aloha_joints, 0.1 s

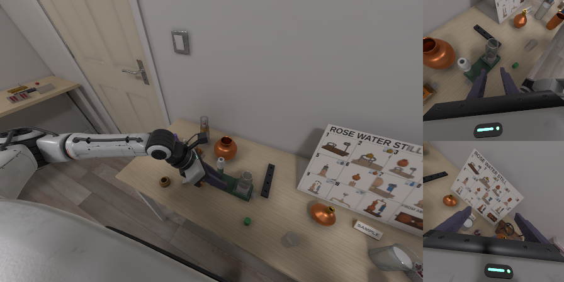R joints -26 34 76 132 -100 87 -43, 336 -514 1057, 83 1 -55, 28 -87 41, 128. L joints 55 58 -75 128 65 -52 -158, 396 83 877, 25 -55 -80, -75 -63 21, 40. Torso joints 371. Base. Head 20 46. Camera 146 27 1341, 66 23 -72, 33 -94 0
[0.965, 1.020, -1.314, 2.234, 1.139, -0.899, -2.754, 0.31, -0.447, 0.587, 1.328, 2.303, -1.754, 1.527, -0.754, 1.00, 0.371, 0.000, 0.000, 0.000, 0.341, 0.797]

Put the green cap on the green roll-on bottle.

[0.857, 0.958, -1.363, 2.282, 0.885, -0.808, -2.725, 0.31, -0.447, 0.587, 1.328, 2.304, -1.754, 1.527, -0.754, 1.00, 0.371, 0.000, 0.000, 0.000, 0.340, 0.797]
